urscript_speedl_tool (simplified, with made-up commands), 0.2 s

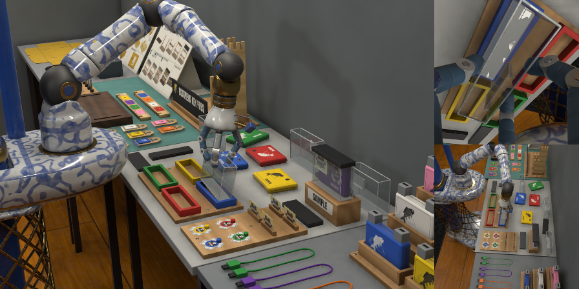R -27 659 1638, -16 99 -3, -91 -16 -38, 45, tips 0 -34 146, 25 15 146, -25 14 146. Base. Camera 780, -1 35 94, 100 4 0

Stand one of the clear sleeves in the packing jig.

speedl(in_tool([-0.012, 0.015, 0.023, 0.29, 0.08, 0.00]), a=5)
rq_move(201)
set_thumb([0.000, 0.000, 0.000])
set_index([0.000, 0.000, 0.000])
set_middle([0.000, 0.000, 0.000])
set_base([0.000, 0.000, 0.00])
